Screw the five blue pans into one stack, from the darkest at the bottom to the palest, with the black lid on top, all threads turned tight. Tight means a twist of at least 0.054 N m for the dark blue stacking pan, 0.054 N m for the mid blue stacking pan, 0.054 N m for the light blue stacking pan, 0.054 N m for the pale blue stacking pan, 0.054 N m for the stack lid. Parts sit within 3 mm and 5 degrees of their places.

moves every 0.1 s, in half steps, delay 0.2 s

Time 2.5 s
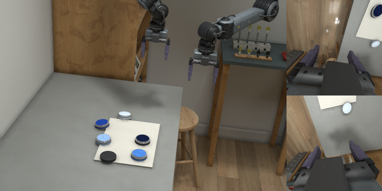C527 R526687706500600500401500513094e475597756 L576695668500600500401500513094e646628724

hold
R502500496
R508498484496498498500
R516496462489494499500e510514500
R523494439483492498500e519526498
R532490417479492499500e528536496
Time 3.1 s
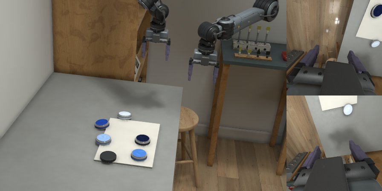C527 R527687703501600498401501512094e476597756 L576695668500600500401500513094e646628724

R533480399473490501500e536542495
R533472386468490502500e542546495
R525464379468492505500e552552495
R514458378469496506500e562556498
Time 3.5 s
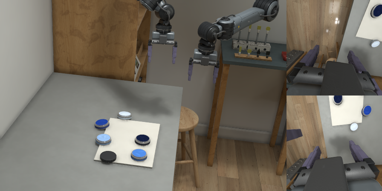C527 R534684684502598480400503504094e482605755 L576695668500600500401500513094e646628724

R502456385472500509500e570556499
R484458401480504513500e576554499
R469462421488508514500e581550500
R456474443495510514500e586546504
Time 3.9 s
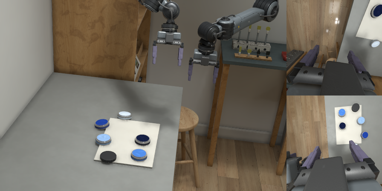C527 R536675658497591460400498502094e495617753 L576695668500600500401500513094e646628724

R449490471504512512500e586540506
R448508498513514507500e585534505
R452520520521512501500e582526505
R462532539526510498500e581518506
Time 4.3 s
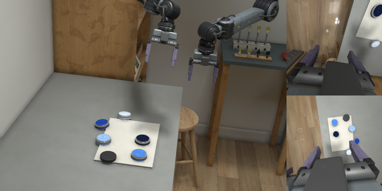C527 R527671648486591461401489509094e515627754 L576695668500600500401500513094e646628724

R476542554529508495500e573512509
R488546563530504489500e567510508
R498542565527502486500e562506505
R505538559525502486500e551504506
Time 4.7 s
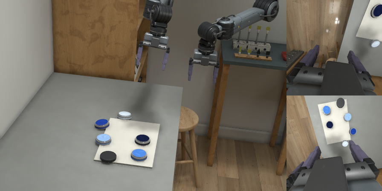C527 R519679657488597481401490514094e534632755 L576695668500600500401500513094e646628724

R511530550519500488500e539502505
R511522537513500490500e528500504
R507514522508500494500
R503506510
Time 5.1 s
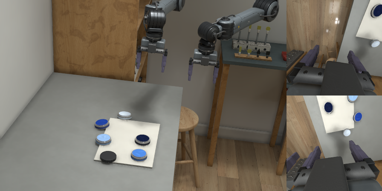C527 R521686669498600497401499513094e546633756 L576695668500600500401500513094e646628724

hold
hold
hold
hold
B501500499
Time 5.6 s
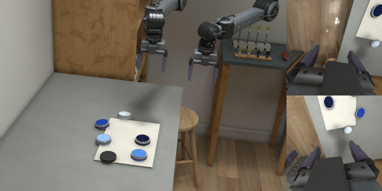C527 R522688671500600499401500513094e548633757 L576695668500600500401500513094e646628724

B503500493
B508500484
B513500475
B517500466
B521500457
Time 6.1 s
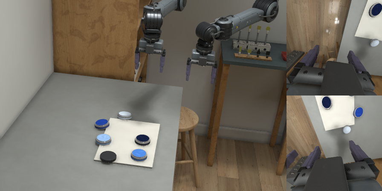C527 R518688672500600500401500516094e548633756 L573695667500600500401500516094e645628721

R498500501502500499500 B525500450
B528500443
B531500437
R500500500 B534500431
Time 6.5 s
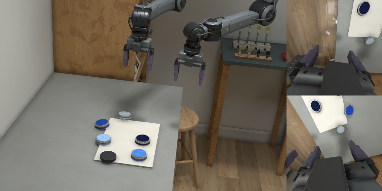C527 R505688676500600500405500530094e546633755 L559695663500600500405500530094e638628708

B536499427
B537499424
B539499422
B539499420
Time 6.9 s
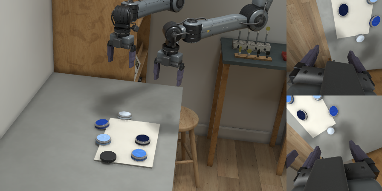C527 R486688684500600500413500550094e544633753 L536695660500600500413500550094e624628688

B539499420
B539499421
B538499424
B536499427
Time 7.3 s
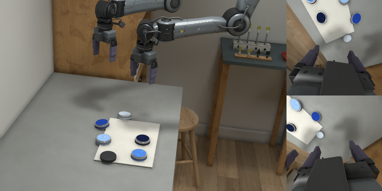C527 R468688699500600500428500570094e540633751 L510695664500600500428500569094e602628669

B534499432
B531499437
B528499443
B525500449
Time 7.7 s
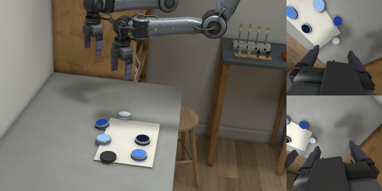C527 R454688716500600500445500584094e536633751 L487695672500600500445500583094e578628657

B521500457
B517500466
B512500475
B508501483
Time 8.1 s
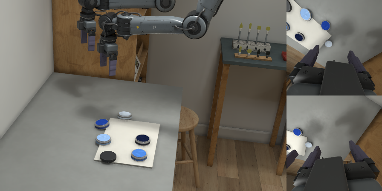C527 R448687729500600500458500591094e534633751 L474695681500600500458500591094e560628652

hold
hold
hold
hold
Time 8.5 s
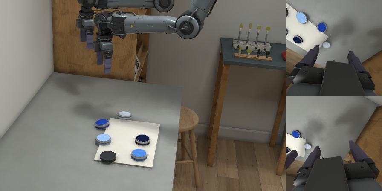C527 R446688733500600500462500592094e533633752 L470695683500600500462500592094e554628651

hold
R500502500 L500502500
R500512500e500512500 L500512500e500512500
R500528500e500530500 L500528500e500530500
R500542500e500542500 L500542500e500540500
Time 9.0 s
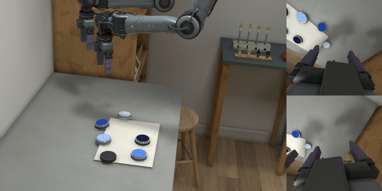C527 R446688733500600500462500592094e533633752 L471695683500600500462500592094e554628651

R500550500e500542503 L500550500e499542498
R500550500e498542504 L500550500e499540498
R500544500e501540502 L500542500e500540500
R500538500e502540499 L500538500e501540502
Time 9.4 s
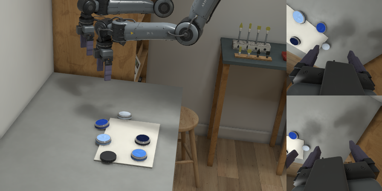C527 R446696733500600500462500592094e533641752 L471704683500600500462500592094e554636651

R500538500e502540499 L500538500e500540500
R500540500e500540500 L500540500e500540500
R500534500e500540497 L500534500e501540502
R500518500e502532493 L501520502e503534500
